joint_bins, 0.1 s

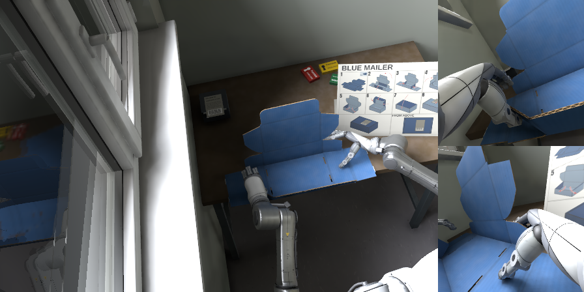R joints 27 18 -28 95 49 -36 41, 699 5 835, 5 86 -51, 97 7 23, 104, tips 9 -9 133, 25 113 135, 6 113 136, -12 113 131. L joints 12 30 -9 112 13 -50 28, 685 331 863, 52 -13 -85, -85 -1 -52, 76, tips 11 -4 134, 25 -95 136, 6 -96 135, -11 -96 131. Torso joints 665. Base. Camera -125 539 2373, 56 -7 -82, -34 -93 -15

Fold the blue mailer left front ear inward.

128 128 128 128 128 128 128 251 128 128 128 128 128 128 128 128 128 128 128 128 138 129 124 126 134 111 131 178 128 127 128 128 128 128 128 128 128 128 128 128 128 128 128 128
